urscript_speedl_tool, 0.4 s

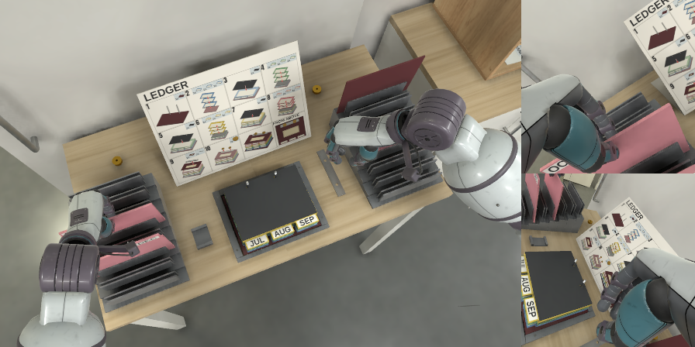R 191 864 389, 1 100 0, -90 1 43, 13, tips 21 41 153, 34 74 155, 9 74 154. L -354 913 256, -4 99 12, 35 12 -93, 0, tips 23 -47 153, 31 -67 153, 8 -67 153. Base. Camera 1114, -1 93 38, 100 1 0

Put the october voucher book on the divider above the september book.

speedl(in_tool([0.000, 0.000, 0.000, 0.00, 0.00, 0.00]), a=5) # right
rq_move(228) # right
set_thumb([0.000, 0.000, 0.000]) # right
set_index([0.000, 0.000, 0.000]) # right
set_middle([0.000, 0.000, 0.000]) # right
speedl(in_tool([0.014, -0.014, -0.106, 0.00, 0.00, 0.00]), a=5) # left
rq_move(255) # left
set_thumb([0.000, 0.000, 0.000]) # left
set_index([0.000, 0.000, 0.000]) # left
set_middle([0.000, 0.000, 0.000]) # left
set_base([0.000, 0.000, 0.000])
